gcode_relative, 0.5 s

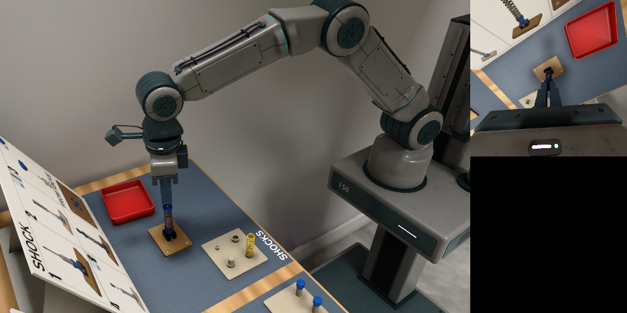R 664 -138 973, 0 0 -100, -44 -90 0, 5. Base. Camera 942 448 1517, -50 -65 -57, -81 59 4

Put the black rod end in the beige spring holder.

G91 G1 X-39.4 Y48.2 Z9.2 A0.0 B0.0 C0.0 S0.0
